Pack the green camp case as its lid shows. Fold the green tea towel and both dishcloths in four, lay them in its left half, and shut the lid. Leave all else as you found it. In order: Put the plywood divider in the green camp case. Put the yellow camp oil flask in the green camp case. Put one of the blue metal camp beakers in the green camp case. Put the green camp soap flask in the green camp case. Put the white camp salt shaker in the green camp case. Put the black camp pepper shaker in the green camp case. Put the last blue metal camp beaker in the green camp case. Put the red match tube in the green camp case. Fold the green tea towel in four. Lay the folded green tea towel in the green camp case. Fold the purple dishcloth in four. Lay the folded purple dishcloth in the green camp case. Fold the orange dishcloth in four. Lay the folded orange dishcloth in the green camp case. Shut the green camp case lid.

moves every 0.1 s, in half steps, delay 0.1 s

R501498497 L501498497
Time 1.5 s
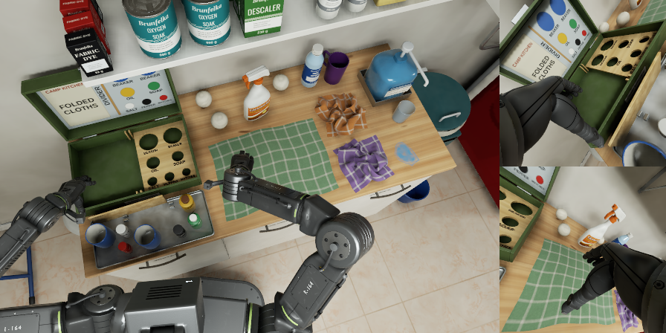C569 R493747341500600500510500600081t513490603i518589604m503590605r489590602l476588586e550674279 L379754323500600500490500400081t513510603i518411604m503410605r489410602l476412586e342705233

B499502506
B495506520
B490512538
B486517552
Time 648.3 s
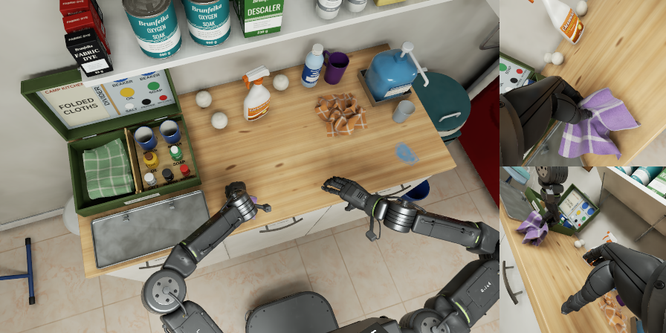C569 R568753324472593523428464559081t513489603i518589604m504589605r489590602l477588586e669728278 L494776329494599486512487402000t513469605i518457606m504457606r489462603l477460592e453710254

L492522521481498494500
L492522521481498494500
L494522521483498493500
L492524520483498493500
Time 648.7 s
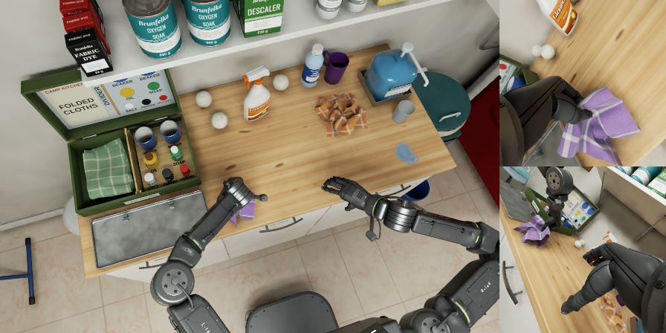C569 R569753324472593523428464559081t513489603i518589604m504589605r489590602l477588586e669728278 L493780333498597475512475404000t513469605i518457606m504457606r489462603l477460592e457714258

L492524520482498491500
L493522517483498493500
L494520515485498492500
L495514510490500495500
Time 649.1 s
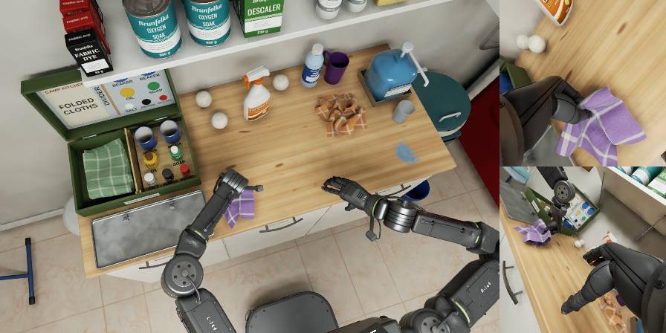C569 R568753324472593523428464559081t513489603i518589604m504589605r489590602l477588586e669728278 L492785337503593464512464407000t513469605i518457606m504457606r489462603l477460592e461718263

L496510508492500496500
hold
hold
hold
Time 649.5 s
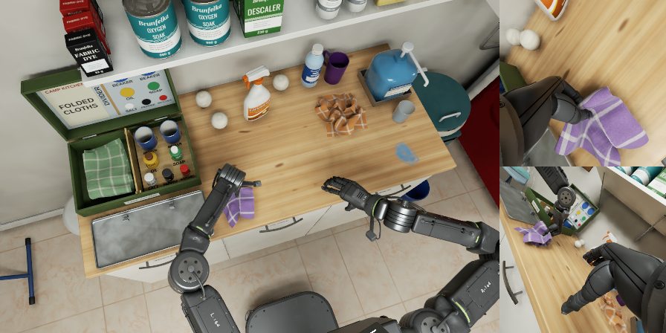C569 R569753324472593523428464559081t513489603i518589604m504589605r489590602l477588586e669728278 L492786338505591460511459409000t513469605i518457606m504457606r489462603l477460592e465721265

hold
L498500501
L497500505
L497502509499500498500
L496502512
L496502512497502499500
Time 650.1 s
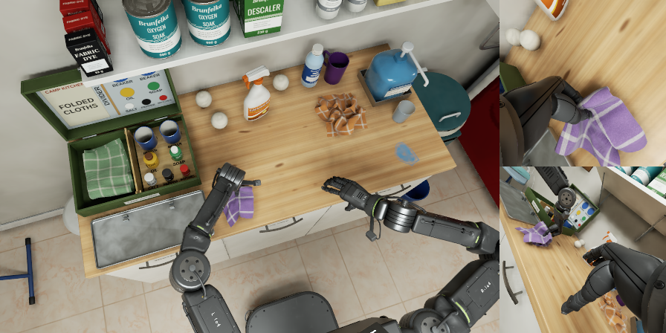C569 R569753324472593523428464559081t513489603i518589604m504589605r489590602l476588586e669728278 L491787339505591460511459409000t513469605i518457606m504457606r489462603l477460592e466722266

L494502513
L496502512
L495502510
L496500508
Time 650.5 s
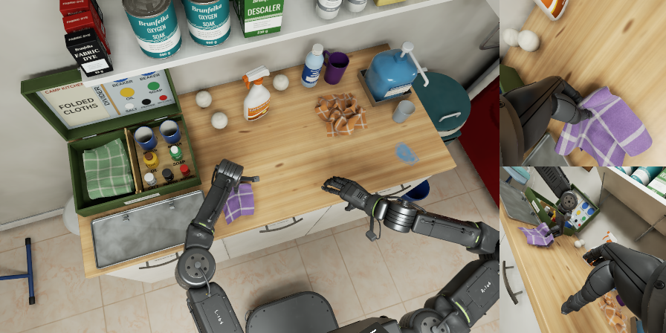C569 R569753324472593523428464559081t513489603i518589604m504589605r489590602l477588586e669728278 L491787342505591458510458410000t513469605i518457606m504457606r489462603l477460592e469724268

hold
L498498501
hold
hold
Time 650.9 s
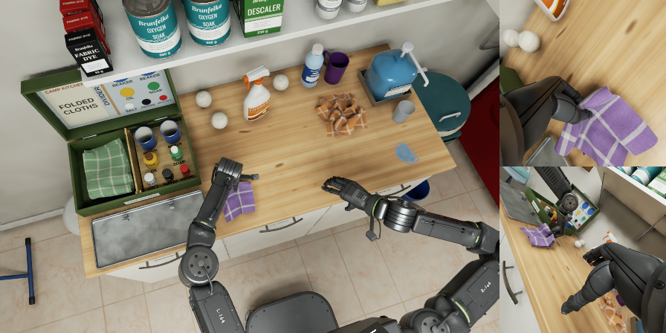C569 R569753324472593523428464559081t513489603i518589604m504589605r489590602l476588586e669728278 L490787344505591458510458410000t513469605i518457606m504457606r489462603l477460592e470725269

hold
Lt503474488i498515493r500500499
L497498499t502483493i499508497m499502498r499494500l498495501
L497496499t500500498i499493500m499490499r499486501l497484501
L498496501t499513499i499483500m499487499r500478500l499480500
L498494501t500517500i499481499m500483499r500484500l501484499
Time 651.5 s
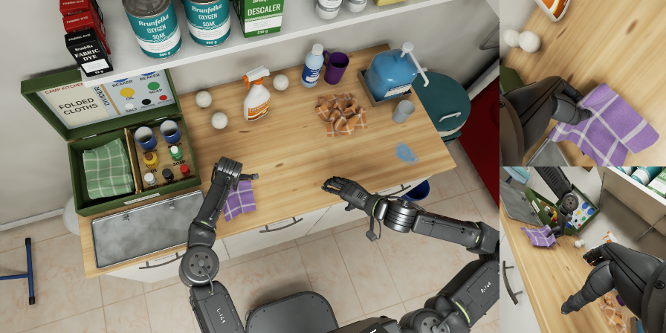C569 R569753324472593523428464559081t513489603i518589604m504589605r489590602l477588586e669728278 L490787344505591458510458410003t513468604i518454606m503452605r488453603l475450593e470725269

L499494503m500488500r501492499
L499494503t500506500i500494499r501495500l501494499
L497494505i500499500m500498500
L496494508
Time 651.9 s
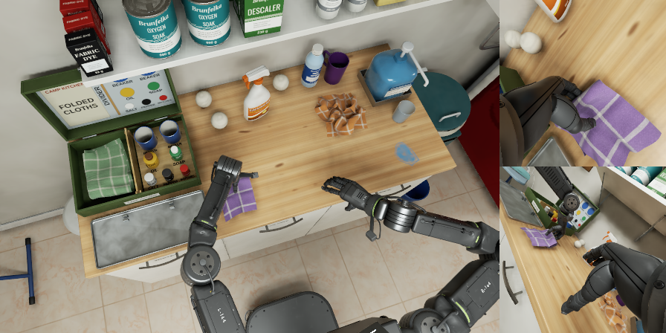C569 R569753324472593523428464559081t513489603i518589604m504589605r489590602l477588586e669728278 L490787345505591458510458410034t513484604i517437605m503437605r489439602l476437592e471725269

L495494510
L495494510
L496492512
L496492512
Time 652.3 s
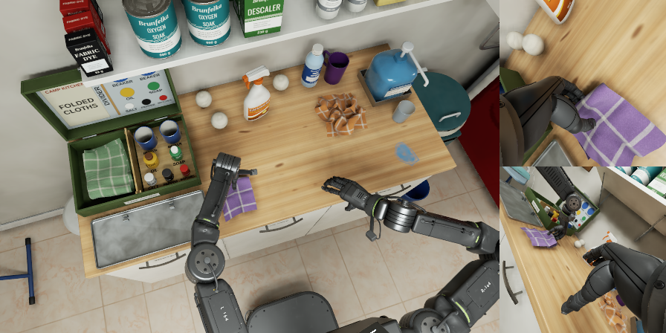C569 R569753324472593523428464559081t513489603i518589604m504589605r489590602l477588586e669728278 L489786347505591458510458410034t513484604i517437605m503437605r490438603l476435592e474725271

L494492513
L494492513
L494492513
hold
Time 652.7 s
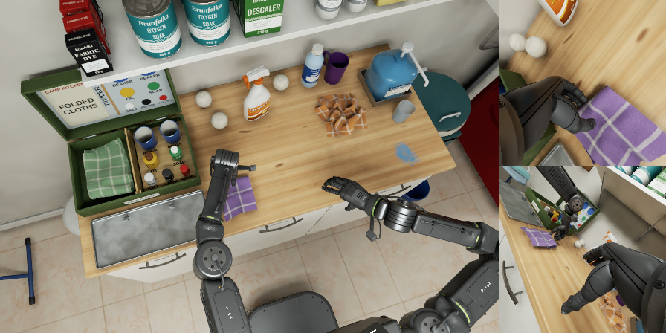C569 R569753324472593523428464559081t513489603i518589604m504589605r489590602l476588586e669728278 L488784350505591458510458410034t513484604i517437605m503437605r490438603l476435592e478726273

hold
hold
hold
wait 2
L498498494
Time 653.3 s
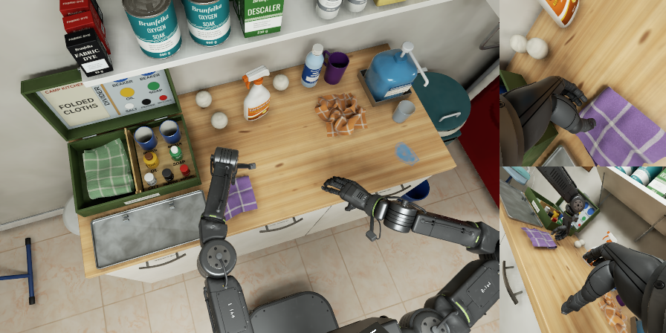C569 R569753324472593523428464559081t513489603i518589604m504589605r489590602l477588586e669728278 L488784351505591458510458410034t513484604i517437605m503437605r490438603l476435592e481727274

hold
hold
hold
R494502502499500498500t500508502i500497501m500497500r500497500l500498501 L496486487508500499500t500503500i500497500m500497500r500497500l501497500
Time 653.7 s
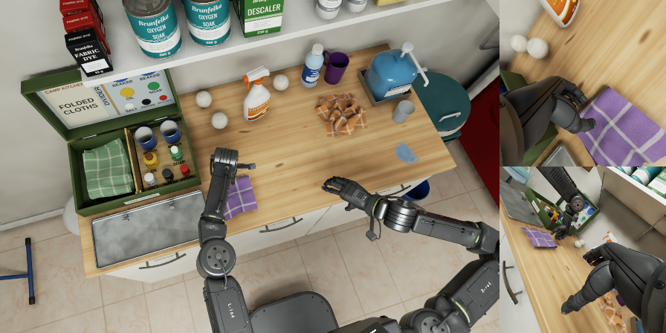C569 R569753324472593523428464559081t513489603i518589604m504589605r489590602l477588586e669728278 L488784351505591458510458410034t513484604i517437605m503437605r490438603l476435592e481727273

R490504508t500513501i500492501m500492500r500492500l500494503 L490474476519500500500e419462465
R483508512496500495500t500516501i500488501m500488500r500488500l500492504 L484458463529498499500e391442443
R477510514496502495500t500512500i500488500m500488500r500488500 L482452451537496498500l500499500e385442426
R470516518496502493500t500511500i500489500m500488500r500488500l500494503 L484450440541496497500e391448418
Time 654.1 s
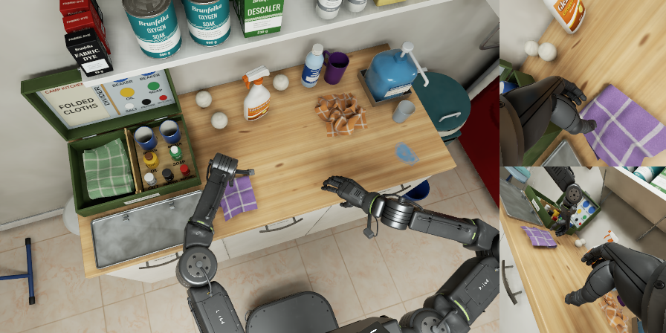C569 R567754326474594521427466560063t513504605i517578606m504580605r489580602l476581589e668728280 L486780348505595470511469405039t513486604i517435605m503435605r489435603l477433592e469721268

R463518521496502493500t500512500i500489500m500488500r500488500l500491502 L488456432542498499500
R453522524492504490500t500505500i500489500m500488500r500488500l500487502 L493466427540500501500
R445524524491504490500t500504500i500496500m500495500r500495500l500489500 L495476422542502505500
R437526525490504489500t500503500i500495500m500495500r500495500l500496500 L496482417542504507500
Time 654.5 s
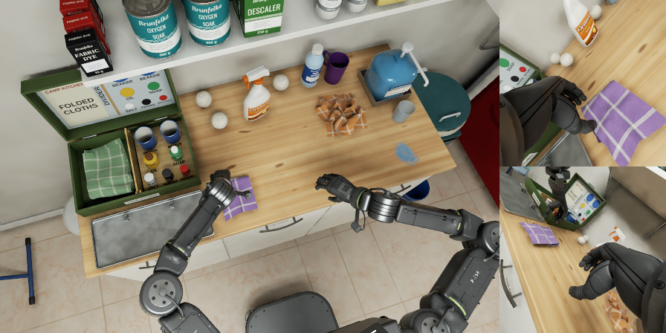C569 R560757330479596518427472562039t513514605i517565606m504565605r489565602l477569592e661730287 L484773337504600495512494401040t513487604i517435605m503434605r489435603l477432592e451712253

R432526524492504488500m500497500l500496500 L498486412542504507500
R430526523492506488500t500501500i500498500m500499500r500497500 L500490410540504508500
R430526523492506488500t501510498i500494499m500496499 L502494411540504508500
R427526520492506490500t500501500i500499500m500499500 L507498418542502507500e461540426
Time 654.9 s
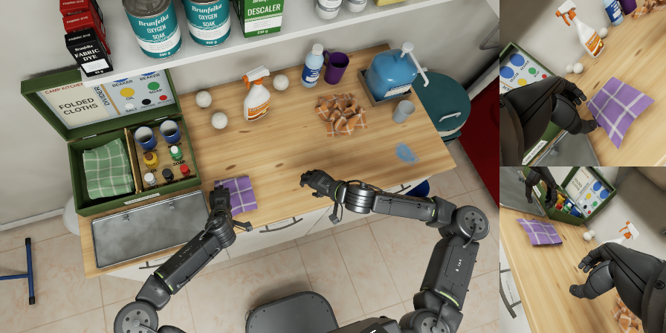C569 R549763334486598512427482566033t513517605i517562606m504562605r490562602l476564592e648732298 L483770323499598521510521403040t513487604i517435605m503434605r489435603l477432592e439714237

R422526519493504492500 L511504425542502505500
R419526516494504494500 L515508432544502505500
R416524513496504495500 L519512435543502503500
R415524511496506495500e405504525 L522516438543502503500
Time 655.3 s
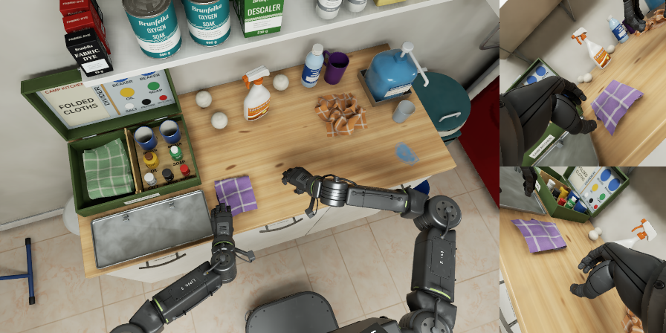C569 R535767338492599507428489568030t513518605i517561606m504561605r490562602l476563592e632733305 L485771311496589545507545411040t513487604i517435605m503434605r489435603l477432592e433721224

R413522512497506497500e401504520 L522518440543502503500
R413522512497506497500e406500514 L523520442544500505500
R415522509497506497500e404504508 L524520444544500505500
R416524508496504495500 L525524448543502503500
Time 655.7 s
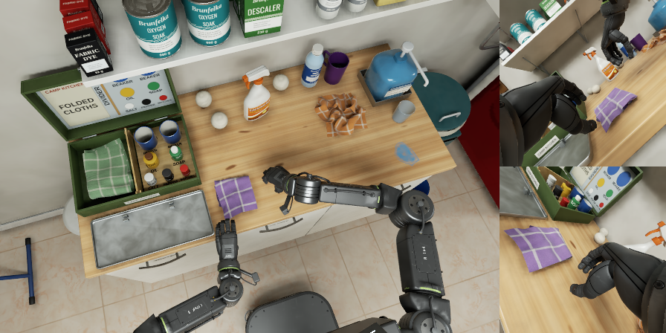C569 R519772340495600505430493571031t513518605i517561606m504561605r490562602l476563592e615734309 L489773302494574567505567426040t513487604i517435605m503434605r489435603l477432592e431732217

R420526505496504495500 L527528453543502503500e510568492
R431524502497504497500 L525532462543502503500e517574501
R443522500 L526534470544500505500e522582503
R453522497 L526536477546498504500e527590499
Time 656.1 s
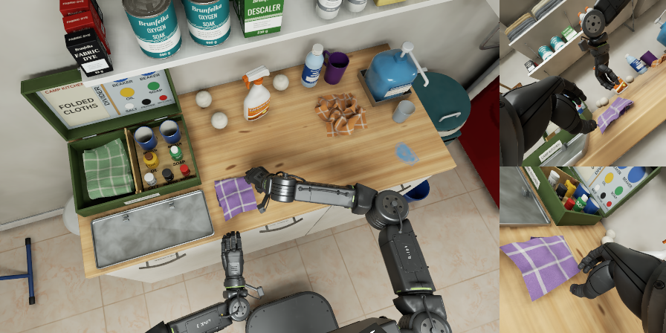C569 R505776341499600502432498573031t513518605i517561606m504561605r490562602l476563592e598735309 L493777295494554584504584446040t513487604i517435605m503434605r489435603l477432592e433743215

R458522495500502500500 L528538482545498502500e534600489
R460522494 L525540487543500503500e542604474
R462522494500502500500 L523540493543500503500e547600470
R467522494 L520536498542498505500e551592471
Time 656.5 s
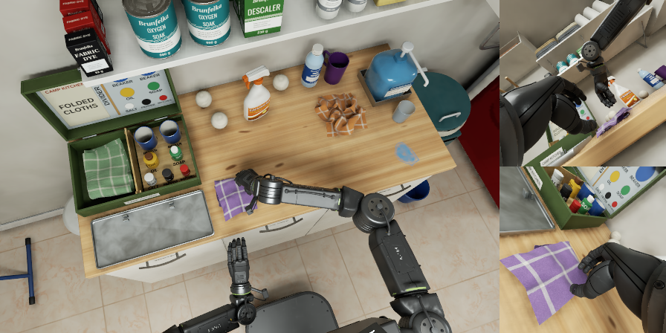C569 R497781340499600502432498574031t513518605i517561606m504561605r490562602l476563592e589737307 L497783292492530595502595470040t513487604i517435605m503434605r489435603l477432592e438760214

R470522493497502499500 L518532503539498504500e553582476
R477520495 L513526506528498503500e543562484
R484520497500500500500 L508520512515498501500e531542492
R491520497 L504514518506498500500e521526501
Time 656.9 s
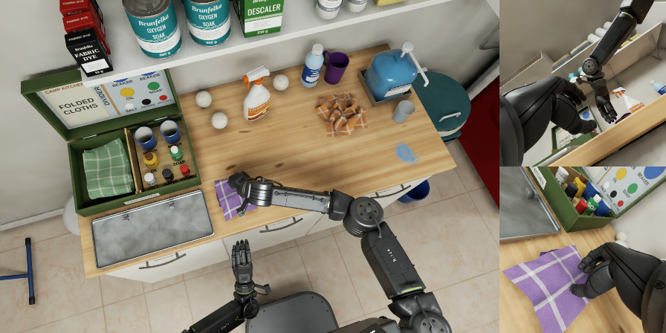C569 R492785339500600500433500574031t513518605i517561606m504561605r490562602l476563592e582738305 L499788293491509599500600491040t513487604i517435605m503434605r489435603l477432592e447774209

R495520497 L502508525504498501500e519520506
R497520497 L499506528504498501500e518518509
R499520498 L497506528504496501500e518516509
R501518497 L496504527e517516507
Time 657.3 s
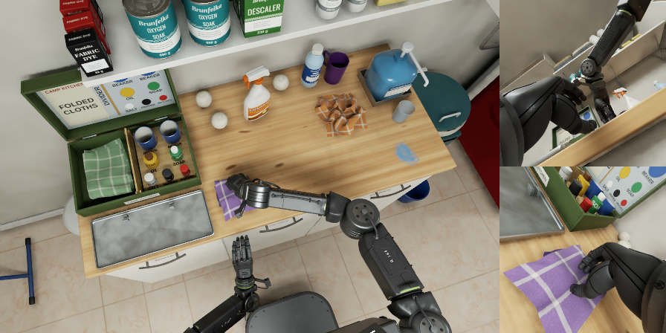C569 R490789339500600501433499574031t513518605i517561606m504561605r490562602l476563592e580740304 L499790298489506599500600495040t513487604i517435605m503434605r489435603l477432592e451779210

R501514497 L497502524e516514505
R501510497 L500502519503498501500e513514502
R501508497 L500502513e513512500
L500500506
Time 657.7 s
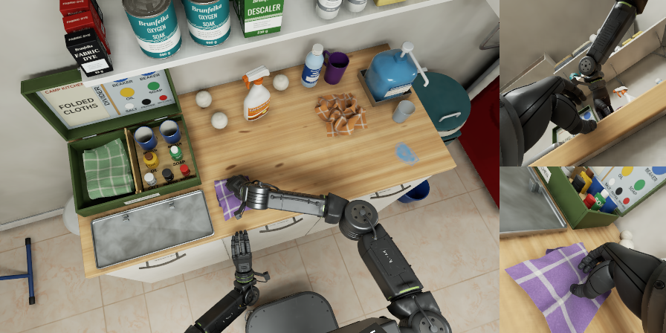C569 R490791339500600501433499574031t513518605i517561606m504561605r490562602l476563592e580742303 L498791302488504599500600496040t513487604i517435605m503434605r489435603l477432592e453781210

L501500502
hold
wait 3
R506498498 L504498501
R506498500 L505498503
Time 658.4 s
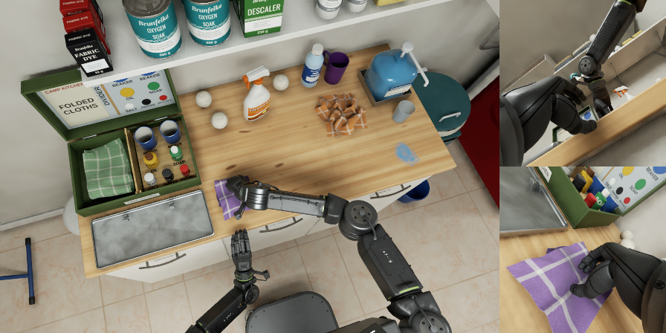C569 R490792339500600501433499574031t513518605i517561606m504561605r490562602l476563592e580742303 L498791303487504599500600496040t513487604i517435605m503434605r489435603l477432592e454782210

hold
hold
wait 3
R501502497
R501504497t500499499
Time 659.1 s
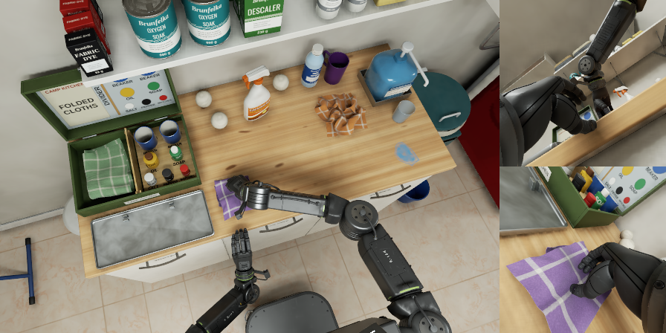C569 R491792339500600501433499574031t513518605i517561606m504561605r490562602l476563592e580742303 L498791303487504599500600496040t513487604i517435605m503434605r489435603l477432592e455782211

R501506497
R504506499
hold
hold
Rt499500501m499500500
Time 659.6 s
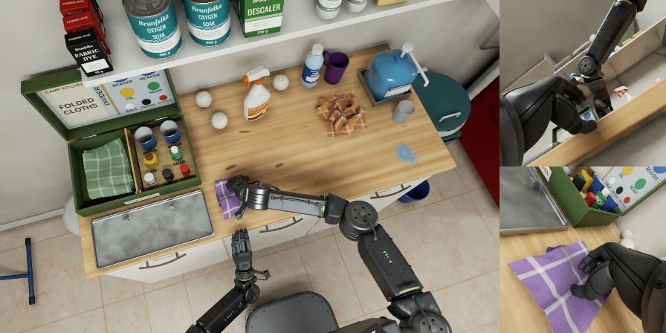C569 R491792339499600501433499574031t513518604i517561605m503561605r490562602l476563592e580742303 L498791303487504599500600496040t513487604i517435605m503434605r489435603l477432592e455782211

hold
Ri501501500
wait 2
R503504497
R504504494
R505504490
R506504485m501500500
R508504479t500498501
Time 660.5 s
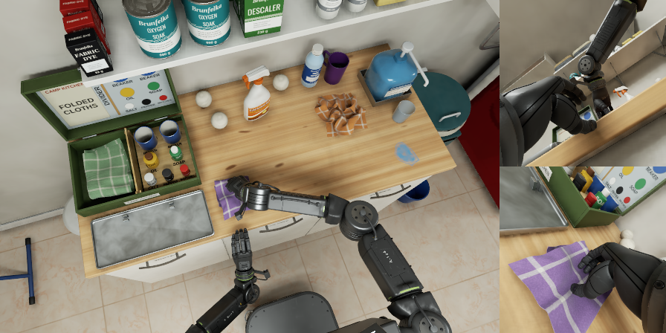C569 R491792339499600501433499574030t512519604i518562605m503561605r490562602l476563592e581742303 L498791303487504599500600496040t513487604i517435605m503434605r489435603l477432592e455782211

R510504473t501497501
R511506469i499499500
R510506467t501496500i499499499
R510506467
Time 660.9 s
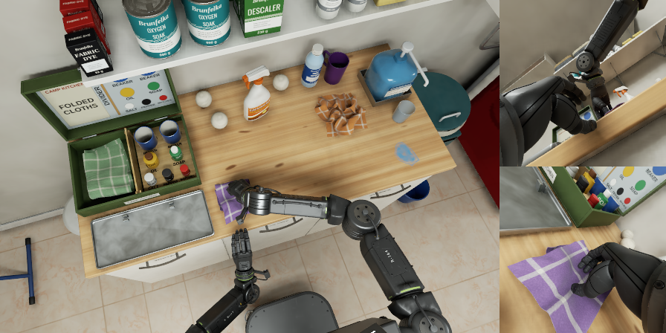C569 R492792335499600501433499574030t511520605i518562605m504561605r490562602l476563592e583743304 L498791303487504599500600496040t513487604i517435605m503434605r489435603l477432592e455782211

R512504467t502495500
R512504465t502495501
R512504465t502495501
R510504465t501500500i500501500r500497500l500497500
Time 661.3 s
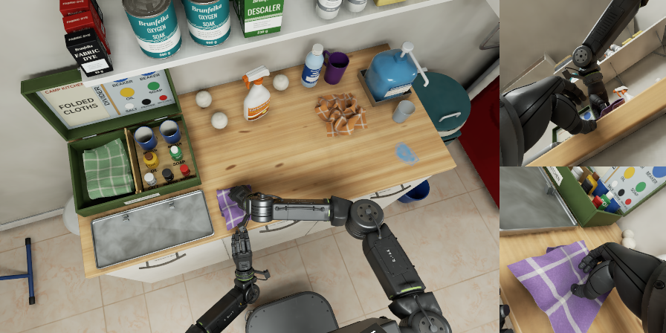C569 R493792330499600501433499574030t512518604i517561605m504561605r490562602l476563592e585744304 L498791303487504599500600496040t513487604i517435605m503434605r489435603l477432592e455782211

R510506467t501506499i500498500m500498499r500495500l500495500
R510506467t501511498i500496500m500497499
R512504467
R512504467t501503500r500498500l501498500
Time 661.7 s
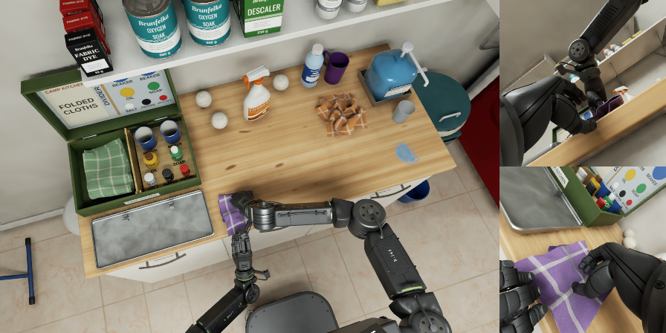C569 R495792324499600501433499574024t512524603i517560605m504560604r490557602l476559592e587744305 L498791303487504599500600496040t513487604i517435605m503434605r489435603l477432592e455782211

R510504467t501499501m500498501r500498500
R509504470t500497501i500499500r500498500l500498500
R508506474t500496501r500498500l500498500
R508506479r500498500l500498500
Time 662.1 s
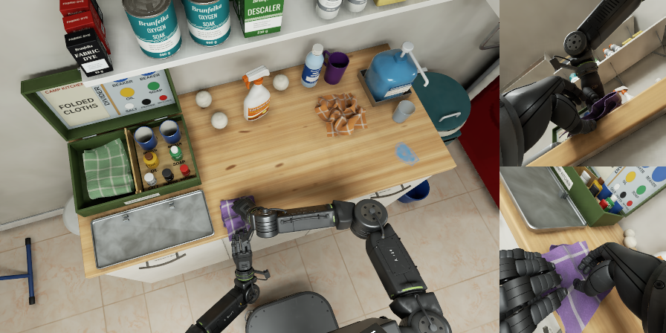C569 R496792319499600501433498574019t513527603i517559605m504558605r490555602l477557592e588745305 L498791303487504599500600496040t513487604i517435605m503434605r489435603l477432592e455782211

hold
Rt500496501
hold
hold
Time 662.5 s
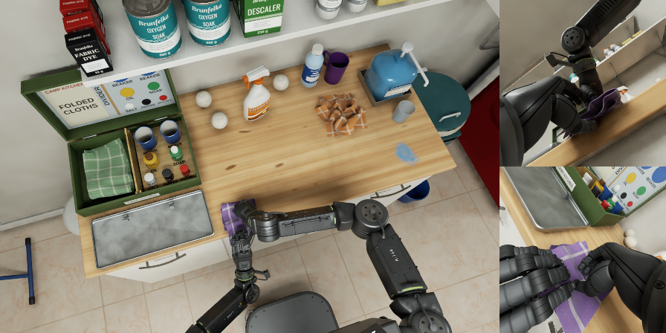C569 R497792317499600501433498574020t512526603i517559605m504558605r490553602l477555592e589746305 L498791303487504599500600496040t513487604i517435605m503434605r489435603l477432592e455782211

hold
R503504495i500500501
R504504492t500496501
R504504488
R506506485r500499500l500499500
R507506483t500498501m500499500
R508504485
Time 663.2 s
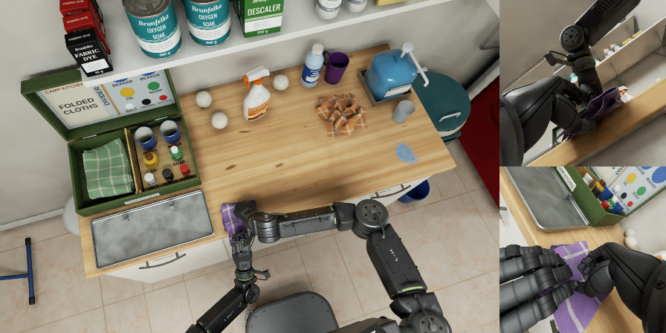C569 R497792316499600501433498574022t512525604i517559606m504558605r490553602l477555592e589746305 L498791303487504599500600496040t513487604i517435605m503434605r489435603l477432592e455782211

R506504487
Ri501498500m500499500
R504506494l500499500
Rt501499500r500499500
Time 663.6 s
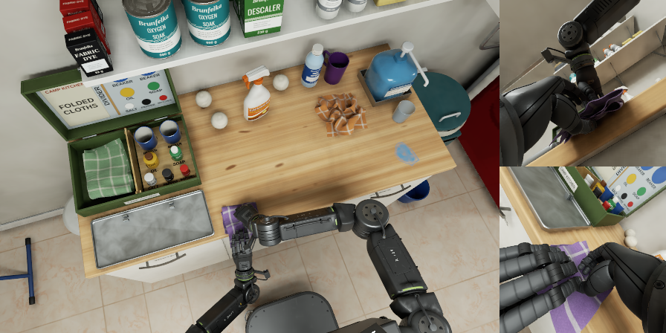C569 R498792314499600501433498574021t512525604i517559606m504557605r490552602l477554592e590746305 L498791303487504599500600496040t513487604i517435605m503434605r489435603l477432592e455782211

Rm500499500
hold
hold
hold
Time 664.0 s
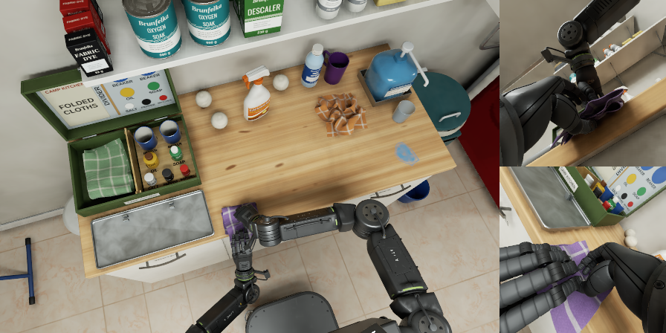C569 R498792314499600501433498574020t512525604i518559606m504557605r490551602l477553592e590746305 L498791303487504599500600496040t513487604i517435605m503434605r489435603l477432592e455782211

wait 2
R502494499t500497501r500501500l500501500
R504480501t500491501i500505500m500505500r500509501l500508501e500476506
R509466510t500485501i500511500m500512500r500516501l499517501e508456512
R518456517501498502500t500484500i500513500m500515500r500518500l499518500e521456514
R525454525501496502500r500513499l501512499e532464513 L503498497
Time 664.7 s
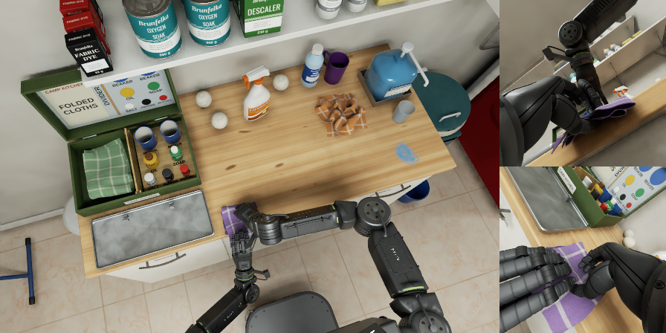C569 R498789315499600501433499574038t512515605i518566606m504565605r490563603l476566593e590743306 L498791303487504599500600496040t513487604i517435605m503434605r489435603l477432592e455782211

R531458530501494504500
R532462534l501502499
R535466535503496503500l500502499
R538470534503494501500
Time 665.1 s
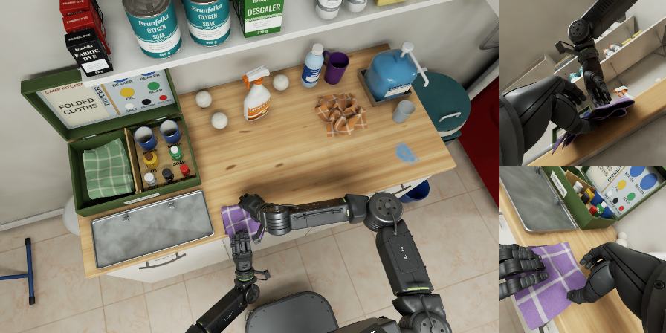C569 R503782320497600502431497572053t512507604i518572606m504572605r490572602l477573592e596738308 L498791303487504599500600496040t513487604i517435605m503434605r489435603l477432592e455782211

R542474532503494501500
R546476531503494501500
R548480531
R549484528501494502500
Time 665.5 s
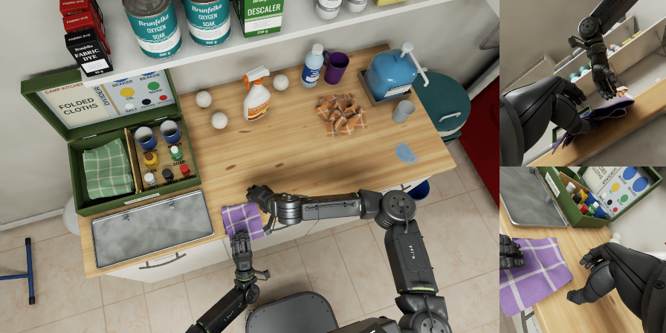C569 R510777326496600503428495570053t512506604i518572606m504572605r490572602l477572592e604735309 L498791303487504599500600496040t513487604i517435605m503434605r489435603l477432592e455782211

R551488527
R551490527501494502500
R551490527503494501500
R553490527
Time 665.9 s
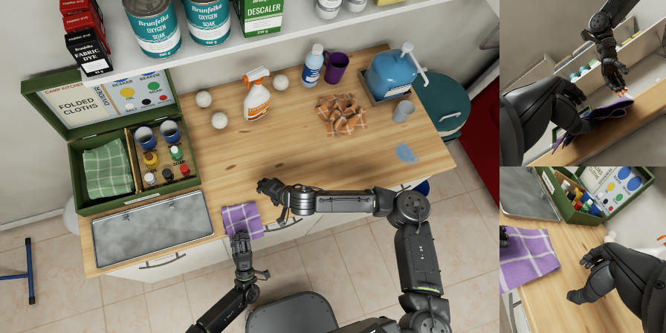C569 R519775331495600504426494567053t512506604i518572606m504572605r490572602l477572592e613735309 L498791303487504599500600496040t513487604i517435605m503434605r489435603l477432592e455782211

R553490527500494500500
R553490527500494500500
R551490527501494502500
R551490527503496501500
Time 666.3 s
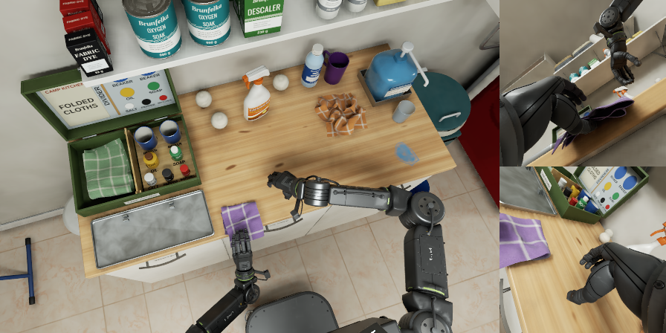C569 R528774337495600504424493564053t512506604i518572606m504572605r490572602l477572592e622734308 L498791303487504599500600496040t513487604i517435605m503434605r489435603l477432592e455782211

R549488526501496502500
R546490525500496500500
R541490522500496500500
R533494517
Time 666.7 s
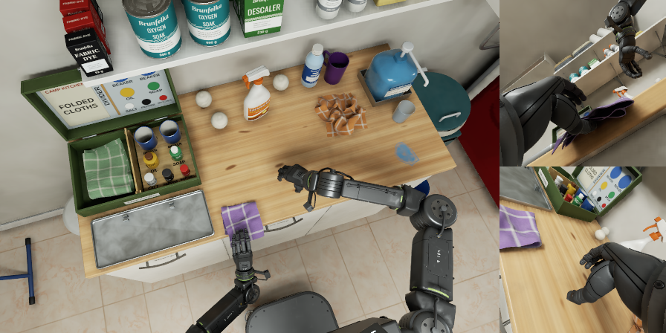C569 R536772342494600504422493562053t512506604i518572606m504572605r490572602l477572592e629734306 L499791303487504599500600496040t513487604i517435605m503434605r489435603l477432592e455782211

R525494511503498501500
R515496506
hold
hold
